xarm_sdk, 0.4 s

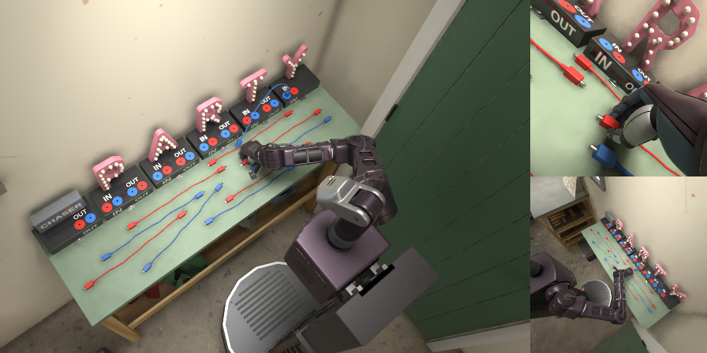R 484 -117 863, 5 0 -100, 100 1 5, 9, tips 12 28 104, 20 50 105, 5 50 105, -8 34 51, -17 34 46. Base. Camera -17 398 2285, 26 -34 -90, -62 -78 11
arm.set_servo_cartesian([483.6, -117.1, 862.9, 177.0, -0.2, 90.5])
arm.set_gripper_position(97)
arm.move_thumb(12.0, 28.1, 104.1)
arm.move_index(20.4, 49.5, 105.2)
arm.move_middle(5.4, 50.3, 104.9)
arm.move_ring(-8.4, 34.2, 51.1)
arm.move_little(-17.5, 33.7, 46.3)
base.move(0.0, 0.0, 0.0)

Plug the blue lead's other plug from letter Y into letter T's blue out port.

arm.set_servo_cartesian([483.7, -112.4, 877.9, 177.0, -0.2, 90.5])
arm.set_gripper_position(0)
arm.move_thumb(13.7, 38.9, 100.6)
arm.move_index(19.1, 43.8, 103.3)
arm.move_middle(5.0, 45.1, 102.8)
arm.move_ring(-8.4, 34.1, 48.8)
arm.move_little(-17.6, 33.6, 44.0)
